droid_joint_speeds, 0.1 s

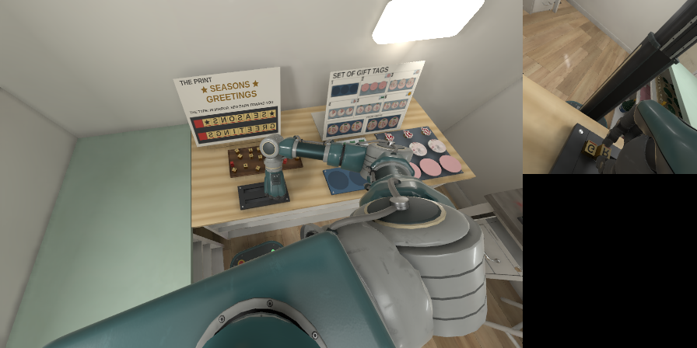R joints 35 47 -68 99 86 -95 -120, 308 -166 842, -4 2 -100, -97 23 4, 5, tips 15 32 124, 17 57 126, 6 45 62, -10 42 56, -22 42 51. Torso joints 821. Base. Head -20 64. Camera 111 -26 1521, 41 -15 -90, -34 -94 0

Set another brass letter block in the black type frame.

[-0.03, -0.01, -0.01, -0.07, -0.03, 0.04, -0.07, 1.00, 0.000, 0.000, 0.000, 0.000, 0.000, 0.000, 0.000, 0.000, 0.000, 0.000, 0.000, 0.000, 0.000, 0.000, 0.000, 0.000, 0.000, 0.000, 0.00, 0.00, 0.00]
